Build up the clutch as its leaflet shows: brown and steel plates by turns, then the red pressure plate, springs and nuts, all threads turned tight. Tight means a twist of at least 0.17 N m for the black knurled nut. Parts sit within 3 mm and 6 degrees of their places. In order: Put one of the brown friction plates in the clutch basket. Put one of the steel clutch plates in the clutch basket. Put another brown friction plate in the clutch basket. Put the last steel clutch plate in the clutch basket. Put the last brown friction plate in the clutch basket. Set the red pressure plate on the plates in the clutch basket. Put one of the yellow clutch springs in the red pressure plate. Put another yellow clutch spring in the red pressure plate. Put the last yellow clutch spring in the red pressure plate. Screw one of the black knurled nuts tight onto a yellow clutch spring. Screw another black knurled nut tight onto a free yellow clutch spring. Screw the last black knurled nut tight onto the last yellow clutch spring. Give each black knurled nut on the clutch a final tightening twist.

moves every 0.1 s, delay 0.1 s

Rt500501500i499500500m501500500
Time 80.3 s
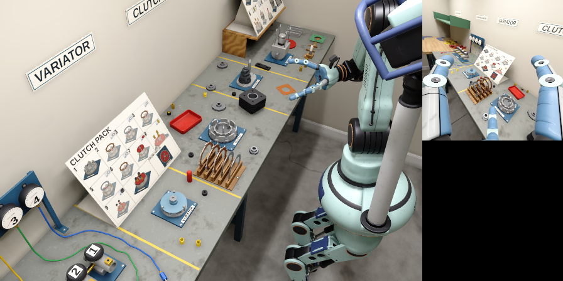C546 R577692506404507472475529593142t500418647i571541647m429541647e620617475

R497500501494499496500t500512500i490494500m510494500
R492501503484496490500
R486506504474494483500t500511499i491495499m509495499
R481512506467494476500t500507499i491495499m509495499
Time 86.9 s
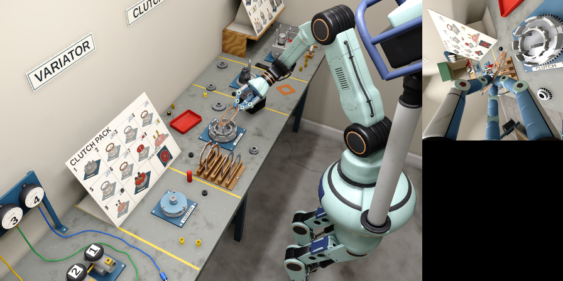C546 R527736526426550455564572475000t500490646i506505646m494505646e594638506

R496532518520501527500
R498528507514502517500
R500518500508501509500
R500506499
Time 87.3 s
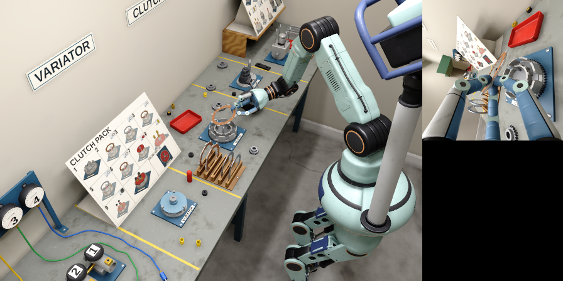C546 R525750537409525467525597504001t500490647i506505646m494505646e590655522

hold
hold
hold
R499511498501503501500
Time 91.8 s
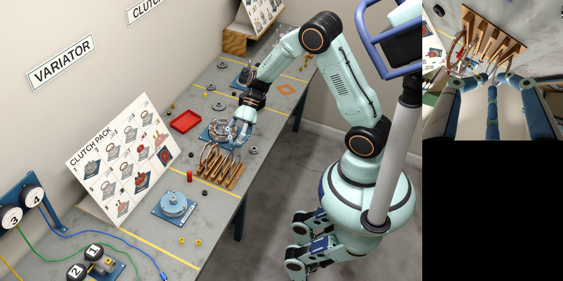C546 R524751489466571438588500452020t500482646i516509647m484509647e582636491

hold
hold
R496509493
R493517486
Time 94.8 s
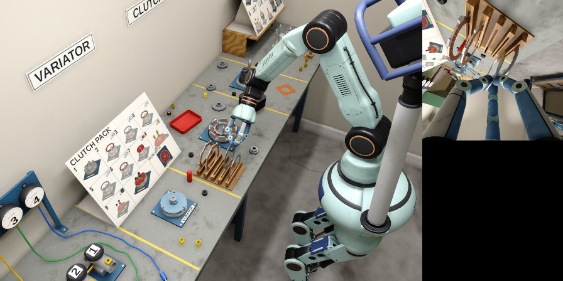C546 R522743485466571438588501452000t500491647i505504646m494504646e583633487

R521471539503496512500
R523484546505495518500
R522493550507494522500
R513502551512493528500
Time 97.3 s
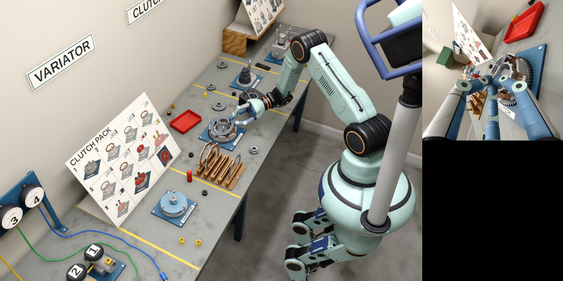C546 R524763537411520459518598509000t500491647i505504646m494504646e587669529

R500505500
R500504500
hold
R501500500
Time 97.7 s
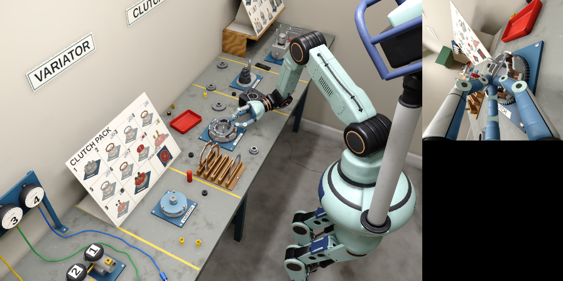C546 R524765537411520459518598509000t500491647i505504646m494504646e587672530

hold
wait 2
R500499500t500506497i493495496m506496496
R500498500t500499500i499500500m501500500
R500498500t500498500i502501500m498501500
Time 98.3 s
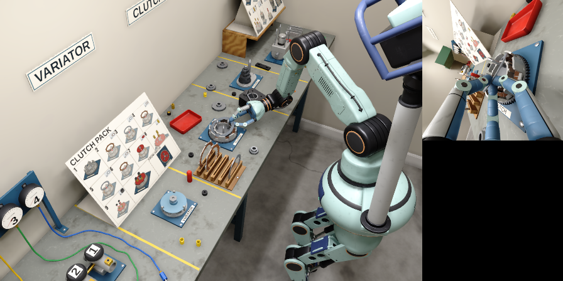C546 R524765537411520459518598509000t500491647i505504646m494504646e587671530

Rt500496500i504502500m497502500
R500499500t500495499i505502499m496501499
Ri505502500m497501500
Rt500499499i504501500m497501500
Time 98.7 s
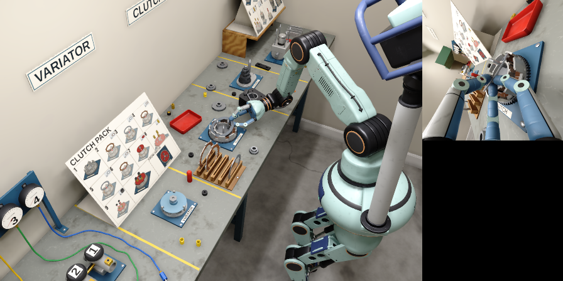C546 R524765537411520460518598509006t500488647i508506647m491506646e587671530

hold
Rt500501500
hold
hold
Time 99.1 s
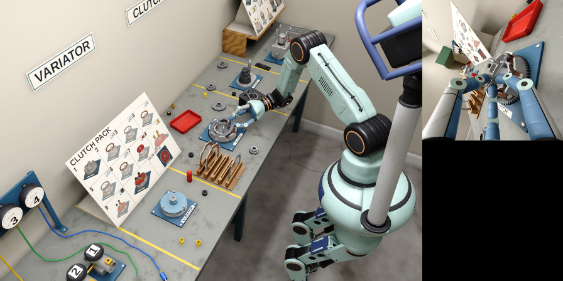C546 R524764537411520459518598509012t500486646i512508646m488507646e587671530

hold
hold
R504500502
R522497510
R537492516499500499500
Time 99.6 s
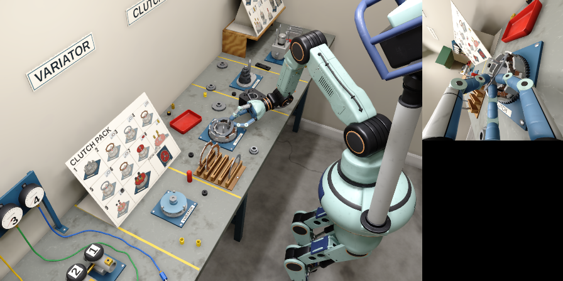C546 R526764538411520459518598509012t500486646i512508646m488507646e587671530

R528482512496499495500
R507474502491499489500
R486470486486499480500
R473470472482500472500
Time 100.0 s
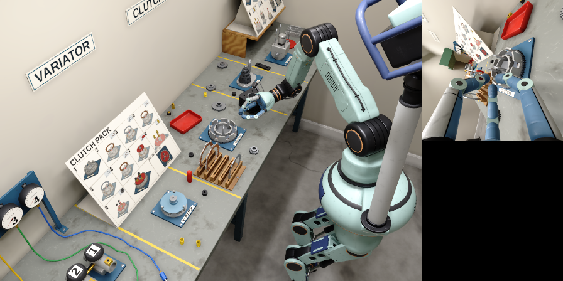C546 R534756541414526457529596500012t500486646i512507646m488507646e595664530

R465473463481501468500
R462478459480501467500
R461484456481503465500
R463489456482505463500
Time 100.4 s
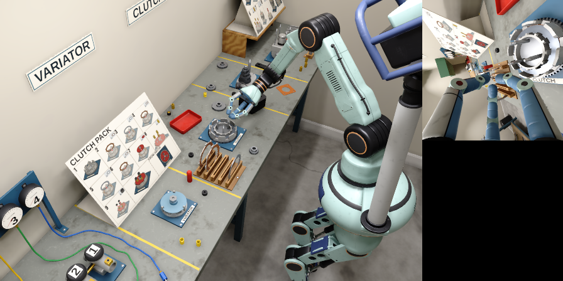C546 R519746525432550447569568475012t500486646i512507646m488507646e587647512

R466496454483508461500
R470503456486510461500
R477508464490508468500
R485511476494506479500
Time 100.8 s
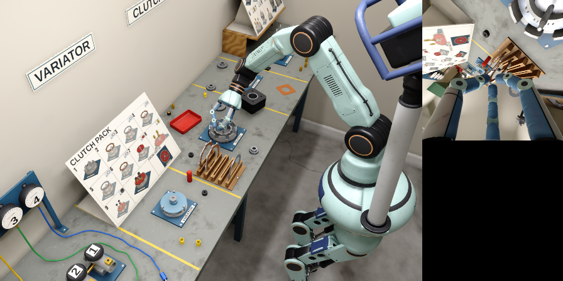C546 R506746505459568440589515456012t500486646i512507646m488507646e578643499

R493508488496503489500
R498502496
hold
hold
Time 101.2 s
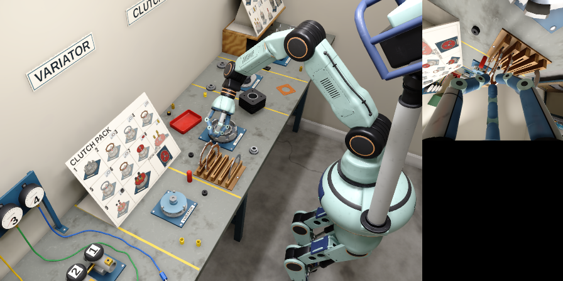C546 R503748500467571438588500453012t500486646i512507646m488507646e573646496

hold
R496509491t500497500i503501500m497501500
R492517483
R492517483t500497500
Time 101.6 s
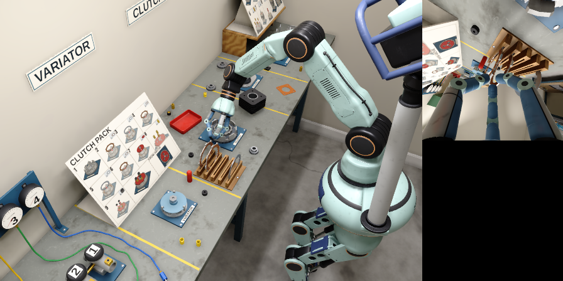C546 R502751498467571438588500453015t500485646i513508646m487508646e572646496

R494512489
R497506495
hold
hold
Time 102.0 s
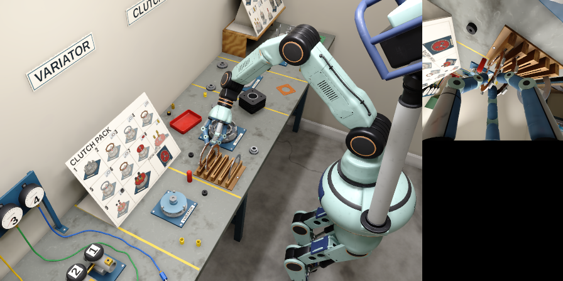C546 R500755494467571438588500453019t500483646i515508646m485508646e569648495

Rt500505500i496498500m504498500
hold
Rt500505500i496498500
Rt500505500i496498500m504498500
Rt500505500i496498500m504498500
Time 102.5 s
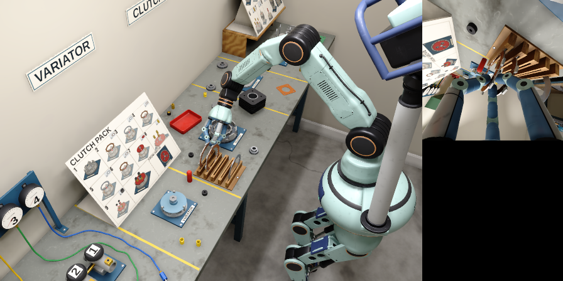C546 R500755494467571438588500453010t500488647i511507647m488507646e569648495

Rt500499500i495497500m504498500
Rt500499500i500499500m504497500
Ri501500499m505496499
hold
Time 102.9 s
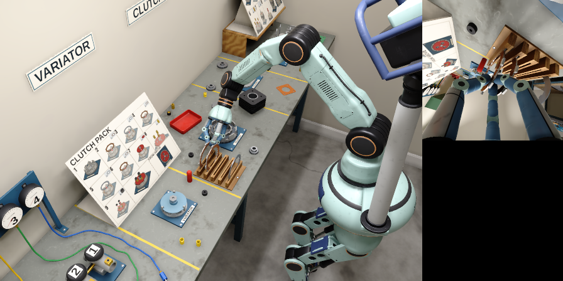C546 R500755494467571438588500453005t500487647i509505647m492505647e569648495

Rt500505497i494496497m504497497
Rt500510495i488493494m508495494
Rt500513493i484491491m511492491
Rt500512494
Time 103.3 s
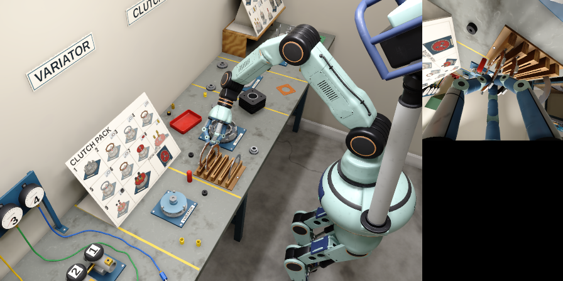C546 R500755494467571438588500453001t500489646i506504646m494504646e569648495

R500497500t500511495m512492492
R500492500
R500483500
R501473501
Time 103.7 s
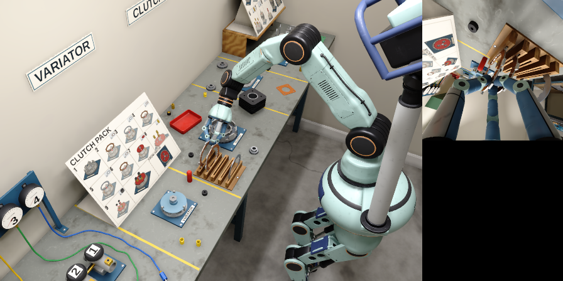C546 R500753494467571438588500453000t500489646i506504645m494504646e570647495

R505461508
R511454518501500502500
R517460531502499507500
R522471540504497513500
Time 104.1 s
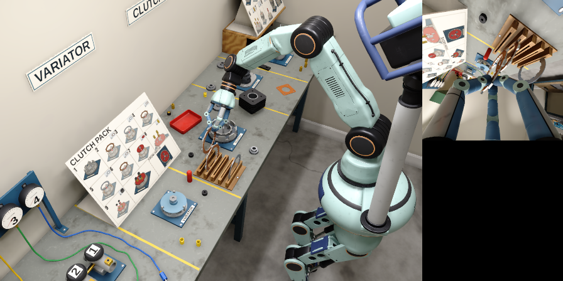C546 R503736499465571439588503453000t500489646i505504645m494504646e577640492

R526484546506496519500
R528494547508496524500
R526504543514496529500
R524514537519497534500
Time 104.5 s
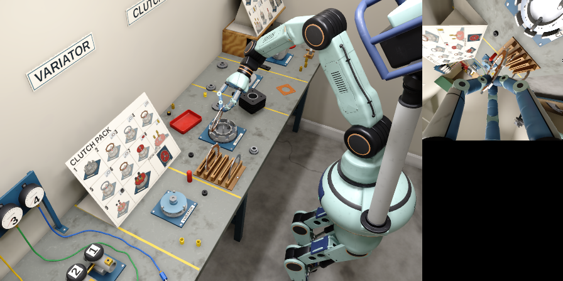C546 R514730519447563444585535459000t500489646i505504645m494504646e586636497

R521521529522497537500
R518525522524498536500
R516529519525499536500m512493492
R514532517524499534500
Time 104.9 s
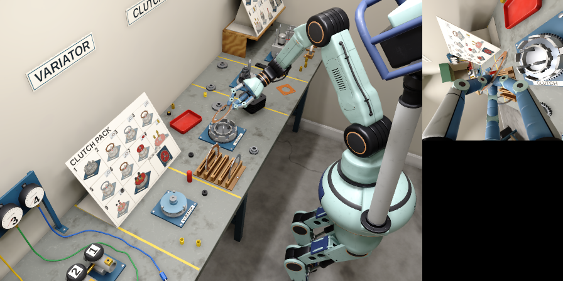C546 R521737530422546457558578478000t500489647i505504645m494504646e592640507

R508532512519501526500
R504528505514502517500
R501517500508501509500
hold
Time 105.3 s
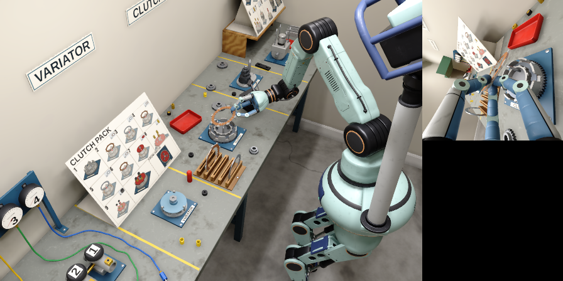C546 R525750536408523468524597504000t500489647i505504645m494504646e590655522

hold
hold
R500500500
hold
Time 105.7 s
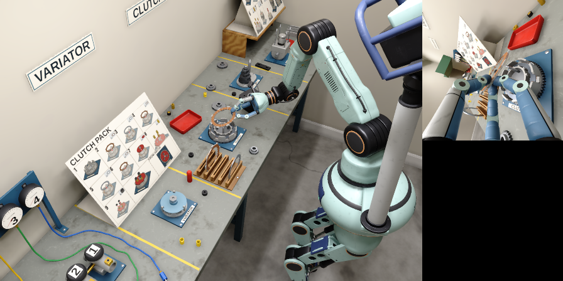C546 R525751536407522469521598506000t500489647i505504645m494504646e590657523

hold
R499511499502501502500
R498522499504501505500
R498526499
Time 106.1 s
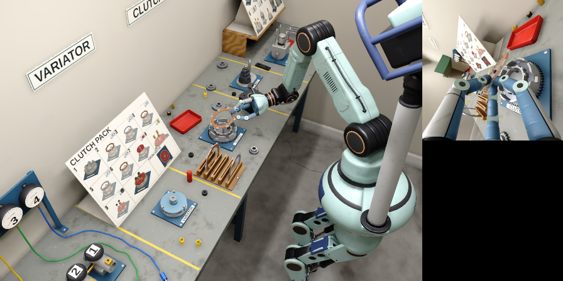C546 R525753535407521470520598507000t500489647i505504645m494504646e589658524

R499524499
R500518499
R500512500
R500507500
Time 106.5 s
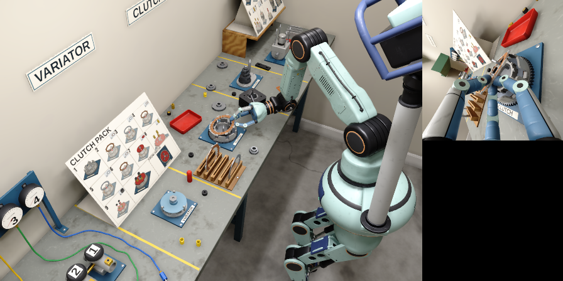C546 R524763535406519470517598509000t500489647i505504645m494504646e587668528

R500505500
R500503500
R500502500
R500501500
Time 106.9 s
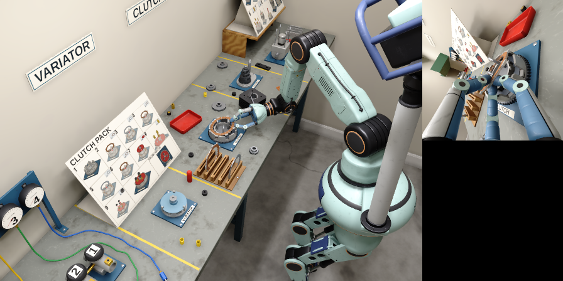C546 R525765535406519470517598509000t500489647i505504645m494503646e586670529

hold
Ri488492493
hold
Rt500508496i491494495m509495495
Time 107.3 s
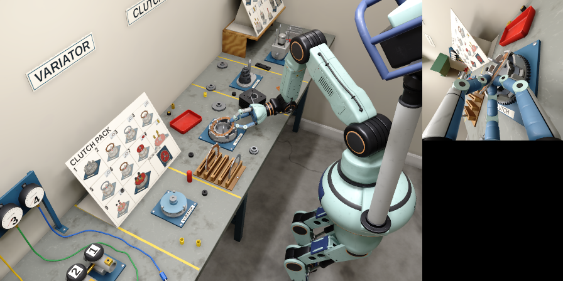C546 R525765535406519470517598509000t500489647i505504645m494503646e586670529

R500500500t500503498i497498498m503498498
Rt500499500i501501500m499501500
Rt500497500i503502500m497502500
Rt500496500i504503500m496503500
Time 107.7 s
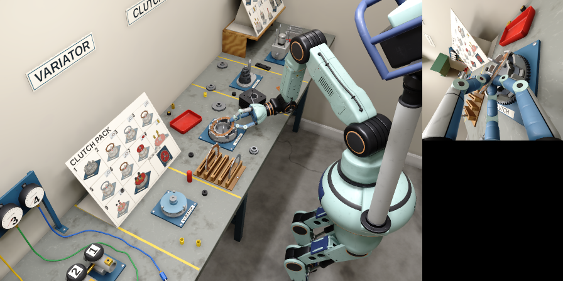C546 R525765535406519470517598509003t500487647i506504646m493503646e586670529

R500500500t500494499i507504500m492506500
Rt500496499i509505501m491507501
Rt500499500i509505502m491508502
Rt500501500i507504501m492507502
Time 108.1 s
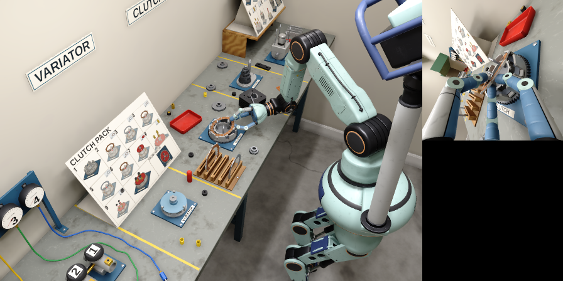C546 R525765535406519470517598509014t500481647i512506645m488505645e587669529

R500500500i505503501m494507502
R503500501
R515498505i502502501m497506502
R526494508499500500500i500501501
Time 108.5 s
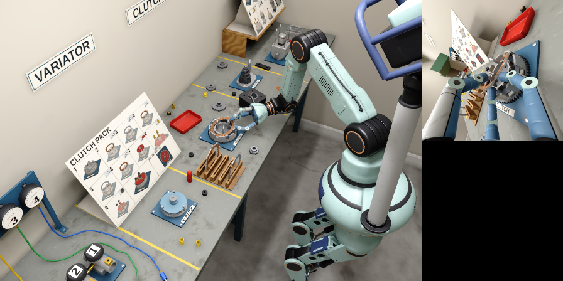C546 R526765536406519470517598509024t500482647i519510647m481509646e587669529

R521483506496499496500i497499500m501501501
R507474499491497489500m503497500
R496470481483497479500i497498499m504496499
R492470464478498471500
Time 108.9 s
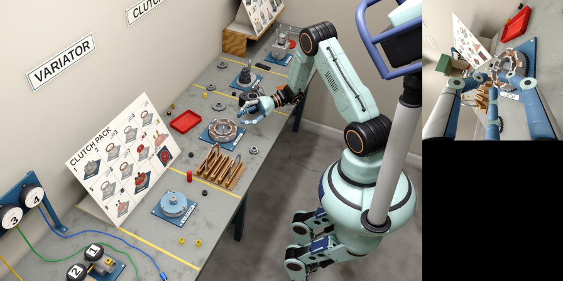C546 R533757536410526466528596500023t500482647i517510647m482511647e593661528

R491474452476498467500
R491480446476499465500
R494487444478501464500
R498492442479503463500
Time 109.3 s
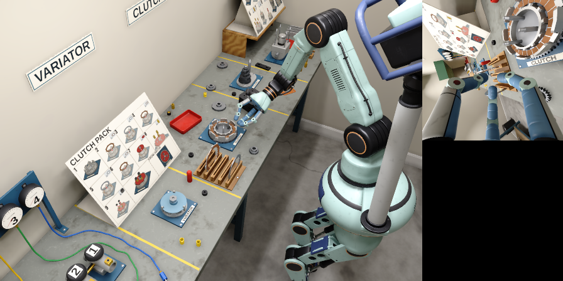C546 R529748515430552451569566471020t500482647i516509646m484509647e591641508

R503498441482505462500
R506504445485505463500
R504509456489505470500
R499511471493503480500
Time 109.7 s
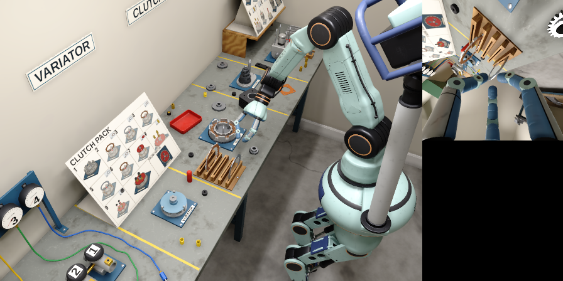C546 R531748490459569440588514455020t500482647i516509646m484509647e588632492

R498507486496502490500
R499502496
hold
hold
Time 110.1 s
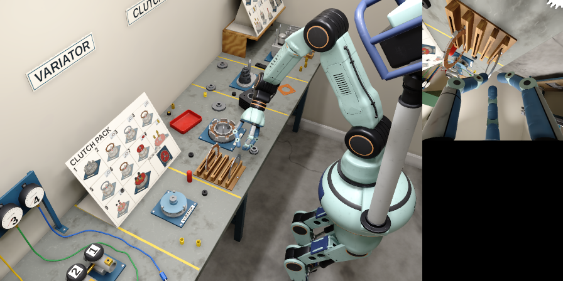C546 R531751485466571438588500452020t500482647i516509646m484509647e585633489

hold
R496509493
R492517486
R492516486
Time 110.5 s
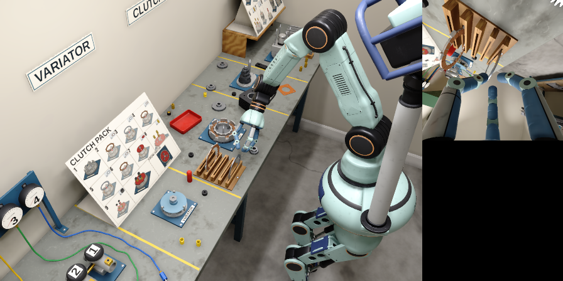C546 R530752484466571438588500452020t500482647i516509646m484509647e584633489

R494511490
R498506495
hold
hold
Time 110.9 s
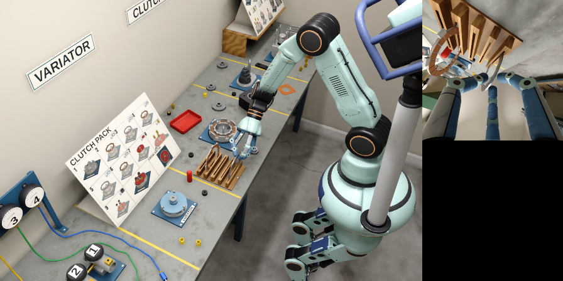C546 R528757479466571438588500452020t500482647i516509646m484509647e580636489

hold
Rt500505500i496498500m504497500
hold
Rt500505500i496498500m504497500
Rt500505500i496498500m505498500
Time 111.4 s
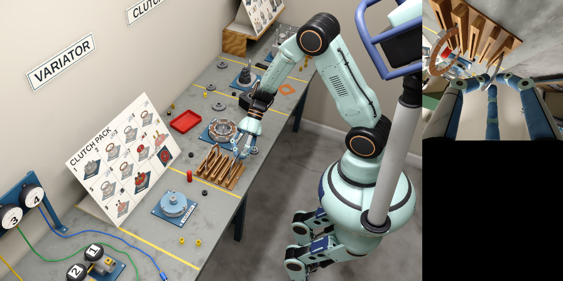C546 R528757479466571438588500452013t500486647i513507647m487507647e580636489

Rt500505500i496498500m505498500
Rt500505500i496497500m505498500
Rt500500499i496497500m505497500
Ri500499500m505496499
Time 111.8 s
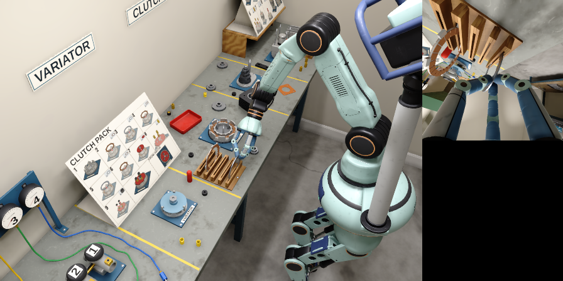C546 R528757479466571438588500452005t500490647i509506647m491506647e580636489

Rt500506497i495497497m505496496
Rt500512495i491495493m508494493
R500499500t500514494i486493491m512492490
R500496500i488492492
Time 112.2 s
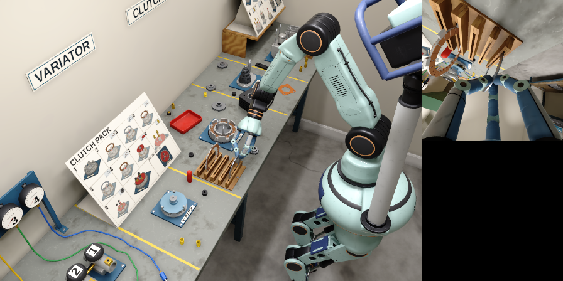C546 R528757479466571438588500452001t500491647i507505646m494505646e580636489

R500491500m512491492
R500483500m511491493
R501473502
R505461509500499501500
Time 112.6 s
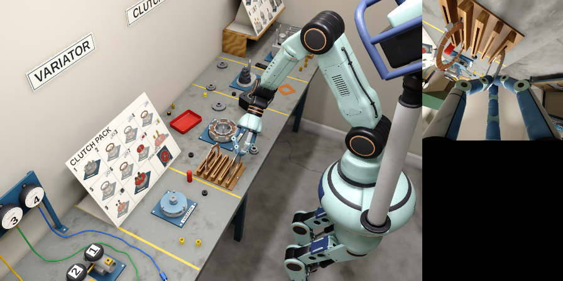C546 R528752479466571438588500452000t500492646i506505645m495505646e582634488

R510454519500499502500
R517460531502498507500
R523473541503496514500
R524485549505494520500
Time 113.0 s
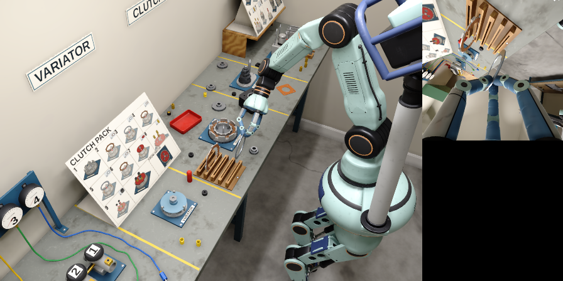C546 R533734490462570439588508454000t500492647i507505645m495505646e593626483

R519495552508493524500
R506504553512493530500
R492512552516494534500
R481518550519494536500
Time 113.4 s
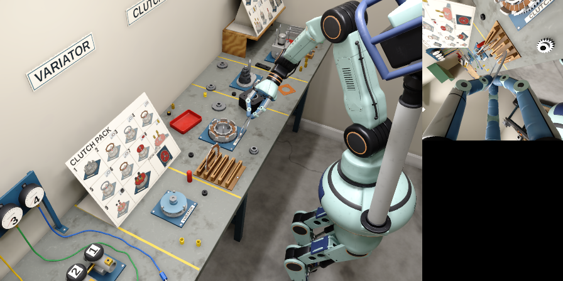C546 R538733512442559444581548467000t500492647i507505645m495505646e598628493

R474521547520495536500
R472526544521496537500
R473529540521497536500
R483530525517499528500
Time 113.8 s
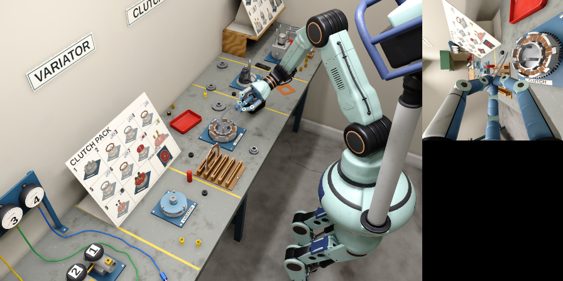C546 R528742532420537452545589494000t500491647i506504645m495505646e593643513

R492528510512500519500m510492493
R498518501507501510500
R499507499
hold
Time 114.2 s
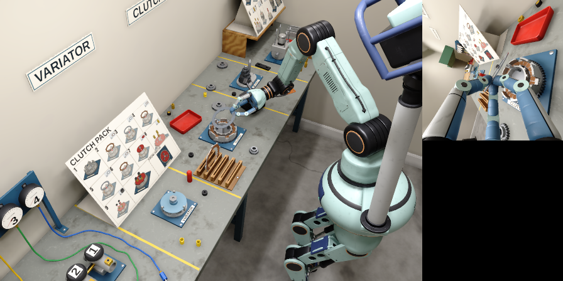C546 R524751537413524457523597508000t500491647i506504645m495505646e590659524

hold
hold
hold
hold
R499511500496499506500
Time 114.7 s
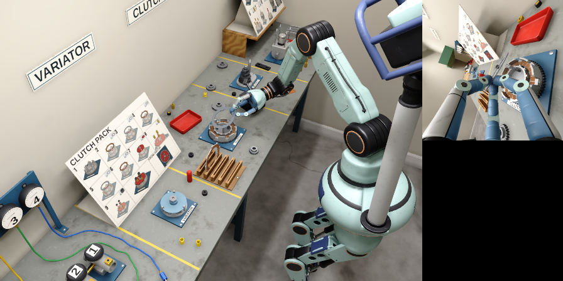C546 R524751537413524457523597508000t500491647i506504645m495505646e589659524

R499522500493499510500
R499527501495500508500t500512493m509493494
R500523501
R500518499500500501500
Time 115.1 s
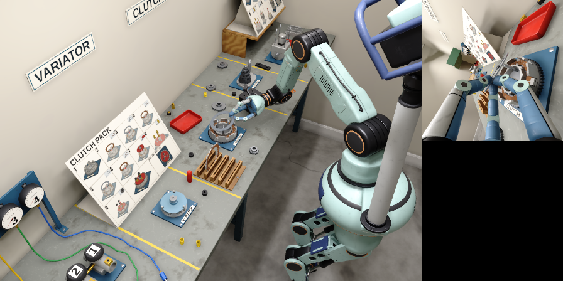C546 R524758537412513455513599502000t500491647i506504645m495505646e587670530

R500513499
R500508500
R500505501
R501503501
